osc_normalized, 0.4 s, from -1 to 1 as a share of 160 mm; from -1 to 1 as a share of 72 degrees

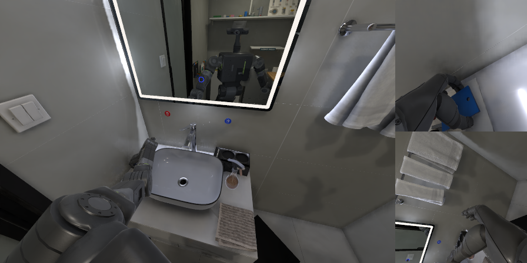R 385 -363 1126, 41 91 9, 85 -35 -39, 96, tips 15 -12 123, 21 106 124, 4 106 125, -13 107 122, -28 104 102. L 309 702 721, -8 -3 -100, 56 -83 -2, 66, tips 14 -2 124, 24 -83 125, 7 -83 126, -10 -40 66, -21 -39 60. Base. Head 35 36. Camera 69 51 1440, 65 47 -60, 58 -82 -1

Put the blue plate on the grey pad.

[0.002, 0.005, 0.001, 0.000, 0.000, 0.000, -1.00, 0.000, 0.000, 0.000, 0.000, 0.000, 0.000, 0.000, 0.000, 0.000, 0.000, 0.000, 0.000, 0.000, 0.000, 0.000, -0.002, 0.000, 0.125, -0.011, 0.008, -0.013, 0.01, 0.007, -0.116, -0.016, -0.003, 0.059, -0.006, 0.002, 0.060, -0.013, 0.000, -0.003, -0.030, 0.004, -0.010, -0.025, 0.000, 0.000, 0.000, 0.000, 0.000]
